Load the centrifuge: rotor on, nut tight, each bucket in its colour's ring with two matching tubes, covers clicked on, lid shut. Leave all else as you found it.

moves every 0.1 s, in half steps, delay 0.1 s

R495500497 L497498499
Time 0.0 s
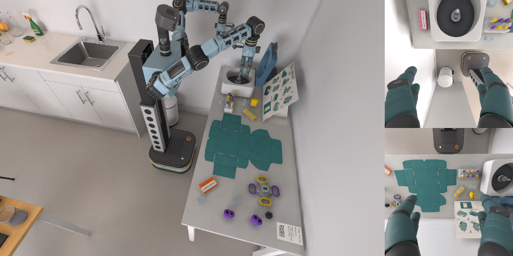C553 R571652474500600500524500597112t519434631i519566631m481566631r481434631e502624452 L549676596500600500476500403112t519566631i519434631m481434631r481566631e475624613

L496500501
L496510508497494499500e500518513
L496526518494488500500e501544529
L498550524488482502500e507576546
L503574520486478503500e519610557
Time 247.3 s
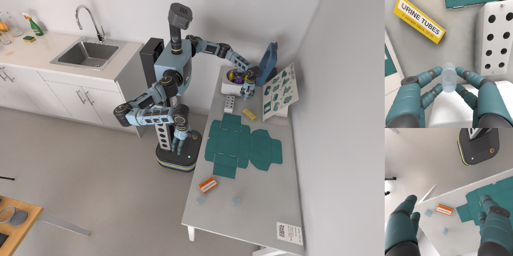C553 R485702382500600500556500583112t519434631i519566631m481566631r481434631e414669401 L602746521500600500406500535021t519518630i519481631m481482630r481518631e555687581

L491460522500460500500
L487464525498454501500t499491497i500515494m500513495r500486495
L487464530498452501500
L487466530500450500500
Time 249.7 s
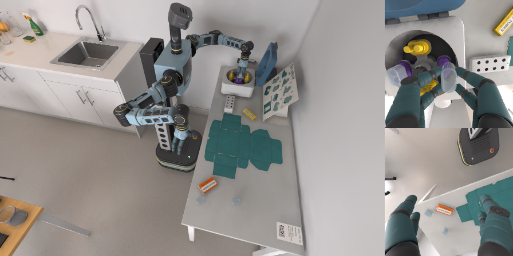C553 R485702382500600500556500583112t519434631i519566631m481566631r481434631e414669401 L592722556500600499468499405021t518518630i519481631m481482630r481518631e539677611

L496512512500488500500
hold
L497502503
hold
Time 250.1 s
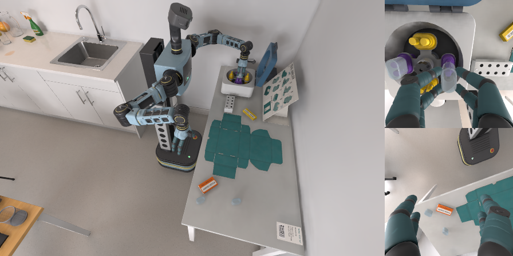C553 R485702382500600500556500583112t519434631i519566631m481566631r481434631e414669401 L592724559500600499478499403021t518518630i519481631m481482630r481518631e537677613

hold
L500512500499502498500
L500522500501504497500
L498528501
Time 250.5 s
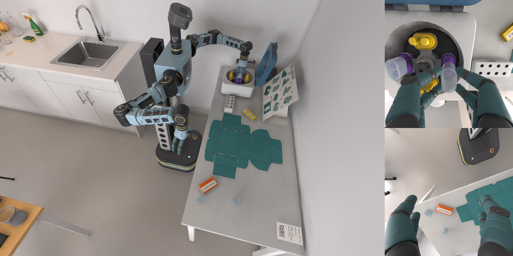C553 R485702382500600500556500583112t519434631i519566631m481566631r481434631e414669401 L592725559500600499477499403021t518518630i519481631m481482630r481518631e537677613

L498528501
L498528501
L498530501
L499530503
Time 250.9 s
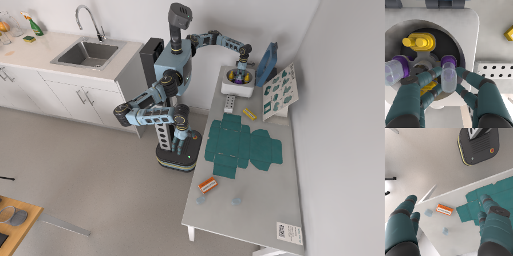C553 R485702382500600500556500583112t519434631i519566631m481566631r481434631e414669401 L592730559501600500476500403021t518518630i519481631m481482630r481518631e537678613

L499528503
L498518501
hold
hold
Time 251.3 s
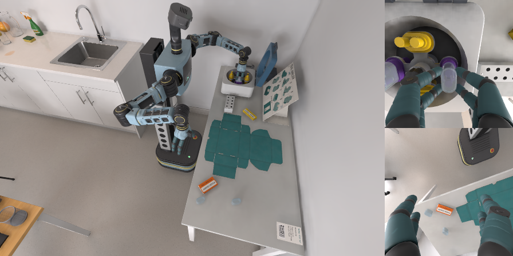C553 R485702382500600500556500583112t519434631i519566631m481566631r481434631e414669401 L592734559501600500476500403021t518518630i519481631m481482630r481518631e536680613

hold
hold
L499510503
L499518503t500486495i500525489m500522491r500477489
L499526503t500478490i500536480m500533482r500466480
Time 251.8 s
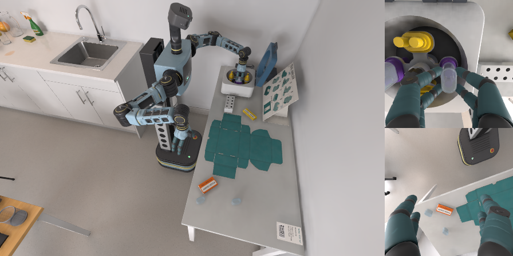C553 R485702382500600500556500583112t519434631i519566631m481566631r481434631e414669401 L592735559501600499476500403021t518518630i519481631m481482630r481518631e536680613

L499530503t500473486i500541473m500539476r500460474
L499530503t500471484i500544469m500543470r500458471
hold
hold
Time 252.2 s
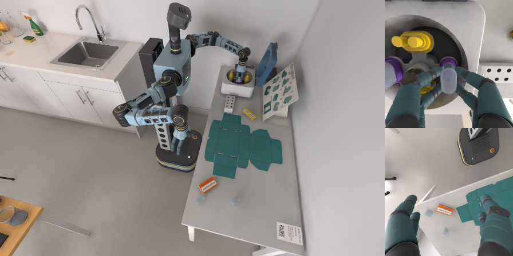C553 R484702381501600500556500583112t519434631i519566631m481566631r481434631e414669401 L592735559502600500476500403019t519517629i519482630m481483630r481516629e536680613

L501524502
L501514502
L499502503
L499492503
L499486503
L499484503
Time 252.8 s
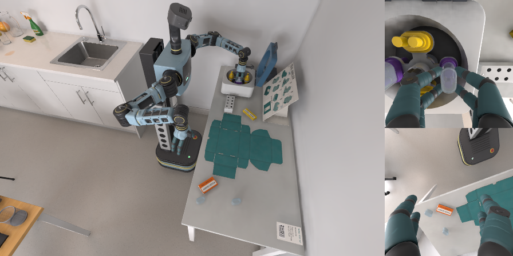C553 R485702382500600500556500583112t519434631i519566631m481566631r481434631e414669401 L592735559501600500476500403019t519517629i519482631m481483630r481517630e536680613

Lt499474486i500541473m500540474r500461475
Lt499479490i500535480m500533481r500468482
Lt499480491i500533482m500532483r500469483
hold
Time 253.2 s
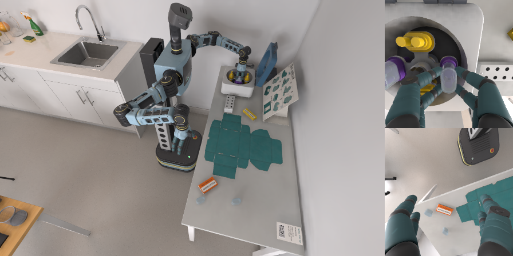C553 R485702382500600500556500583112t519434631i519566631m481566631r481434631e414669401 L592733559501600500476500403020t519517629i519481631m481483630r481517630e536679613

hold
L498506501
L498512501
L498514501
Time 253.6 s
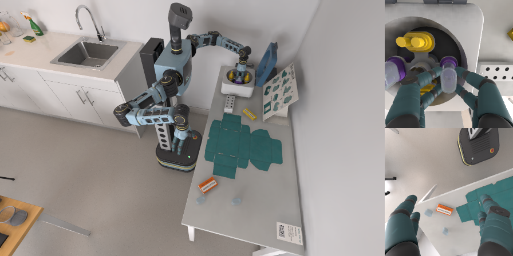C553 R485702382500600500556500583112t519434631i519566631m481566631r481434631e414669401 L592733559501600499476500403020t519517629i519481631m481483630r481517630e536679613

hold
hold
Lt499477489i500537478m500536478r500465479
Lt499474486i500541473m500539474r500462475
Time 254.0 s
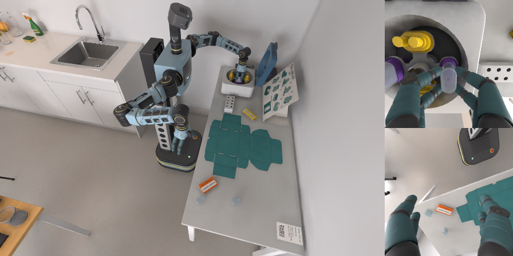C553 R485702382500600500556500583112t519434631i519566631m481566631r481434631e414669401 L592735559501600500476500403020t519517629i519481631m481483630r481517630e536680613

Lt500471484i500544469m500542470r500459471
Lt500485494i500525489m500525489r500476489
Lt500501500i500499500m500499500r500501500
Lt500502500i500498500m500497500r500502500
Lt500504500i500496500m500496500r500504500
Lt500503500i500496500m500496500r500503500
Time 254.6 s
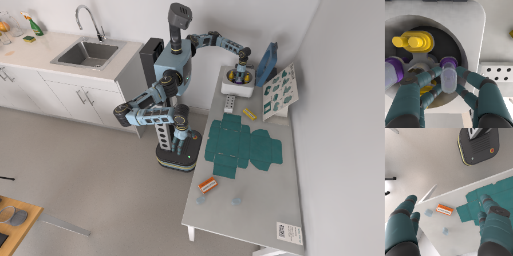C553 R485702382500600500556500583112t519434631i519566631m481566631r481434631e414669401 L592735559501600500476500403024t519519630i519480631m481481630r481519630e536680613

hold
L498498501t500502500m500497500r500503500
Lt499502501i500498500m500497500r500503500
L498486501t499503501r500503501
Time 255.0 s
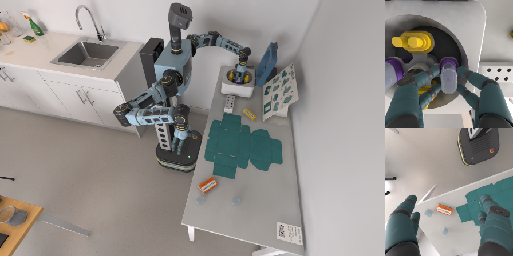C553 R485702382500600500556500583112t519434631i519566631m481566631r481434631e414669401 L592735559501600500476500403031t519523630i519476631m481477630r481523630e536680613

L498468501
L499454496500498500500i500499500m500499501r500502501
L497450491500492500500
L497460484500482500500
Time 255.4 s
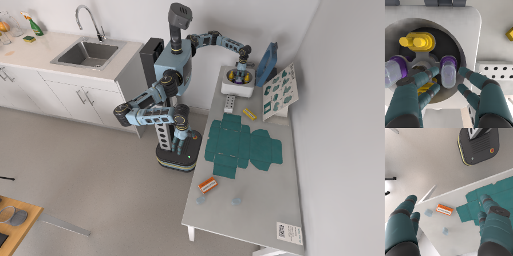C553 R485702382500600500556500583112t519434631i519566631m481566631r481434631e414669401 L592730559501600500477500403034t518525631i519474631m481475631r481525631e537679613

L497472480500470500500t500501500
L499486477500460500500
L497492473500456500500
L497496472498454501500
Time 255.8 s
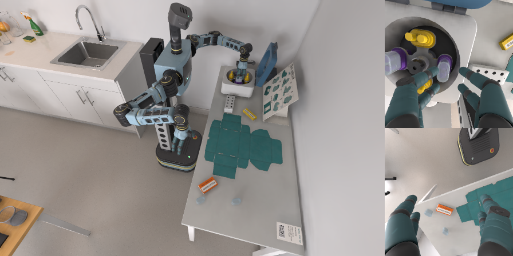C553 R485702382500600500556500583112t519434631i519566631m481566631r481434631e414669401 L592726555501600500494500400035t518526631i519474631m481474631r481526631e538679611

L496498470498454501500
L496502470500454500500
L497504472500454500500
L497506472500454500500
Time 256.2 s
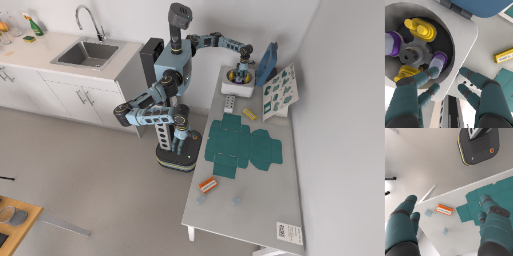C553 R485702382500600500556500583112t519434631i519566631m481566631r481434631e414669401 L591726550501600500520500402036t518526631i519474631m481474631r481526631e541680608

L495510474500454500500
L496512476500454500500
L497516478500454500500
L497518480500454500500
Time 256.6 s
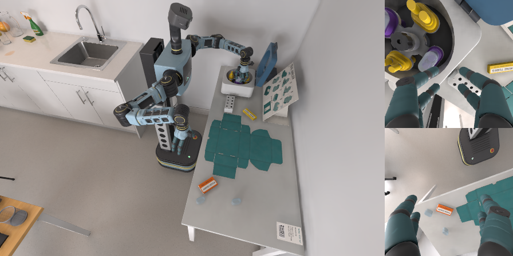C553 R485702382500600500556500583112t519434631i519566631m481566631r481434631e414669401 L591727546501600500546500411036t518526631i519474631m481474631r481526631e543682605

L498522482500454500500
L496522482500456500500
L496522482500456500500
L497520486500462500500
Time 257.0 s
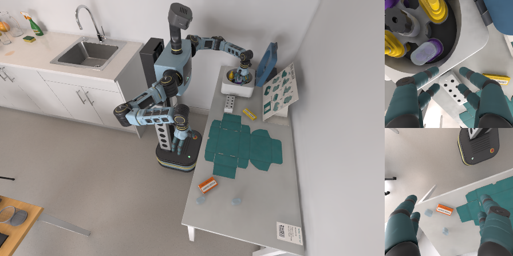C553 R485702382500600500556500583112t519434631i519566631m481566631r481434631e414669401 L591731543500600501567500426036t518526631i519474631m481474631r481526631e544685603

L498516488498470501500
L498510494498480501500
L499504496
L497502499500496500500
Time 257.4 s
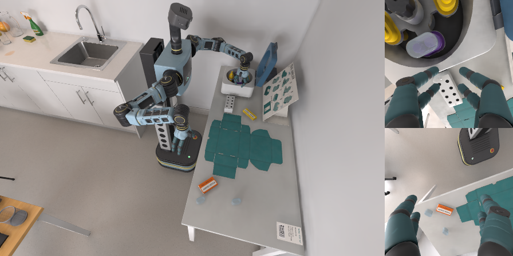C553 R485702382500600500556500583112t519434631i519566631m481566631r481434631e414669401 L591734540500600500579500438036t518526631i519474631m481474631r481526631e545686601

L498500501
hold
hold
B501498498
B503493493
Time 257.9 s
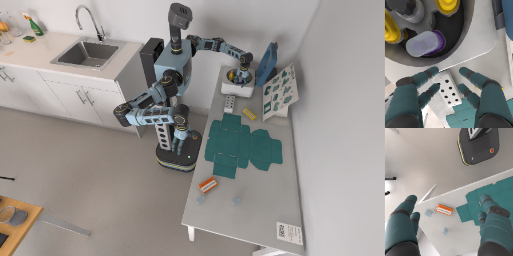C553 R485702382500600500556500583112t519434631i519566631m481566631r481434631e414669401 L591734540500600500579500439036t518526631i519474631m481474631r481526631e545687601

B506484485
B509476476
B511468468
B513461462
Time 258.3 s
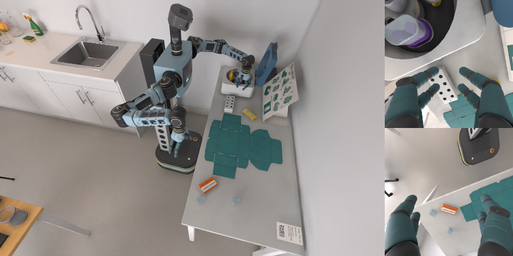C553 R480702375500600499560500580112t519434631i519566631m481566631r481434631e410669396 L593734529500600500577500436036t518526631i519474631m481474631r481526631e549687591

B516454456
B518448450
B519443444
B519439440
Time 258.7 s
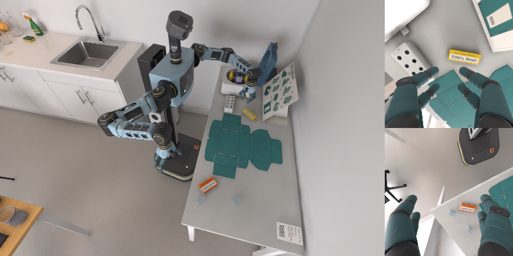C553 R464702353500600500570500572112t519434631i519566631m481566631r481434631e397669383 L595734491500600500568500426036t518526631i519474631m481474631r481526631e560687558

B520436438
B521434436
B521433435
B521433435
